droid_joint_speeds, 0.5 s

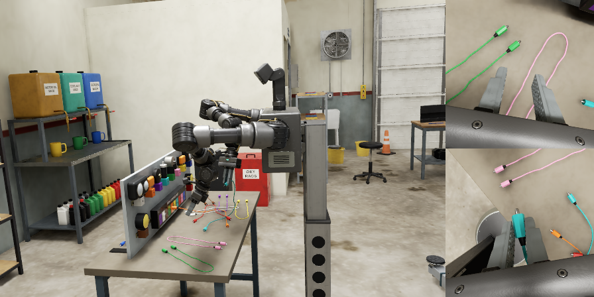R joints 104 -4 -101 137 -67 -19 -11, 319 38 1082, 16 31 -94, 87 -50 -2, 15. L joints 97 22 -127 129 -65 -45 14, 479 201 983, 50 0 -87, 0 -100 0, 33. Torso joints 854. Base. Camera 23 1906 1584, 16 -97 -17, -99 -15 -5

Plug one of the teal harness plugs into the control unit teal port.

[0.65, 0.11, 0.56, -0.22, -0.06, 1.04, 0.31, 0.93, 0.00, 0.00, 0.00, 0.00, 0.00, 0.00, -0.01, 0.70, 0.000, 0.000, 0.000, 0.000]
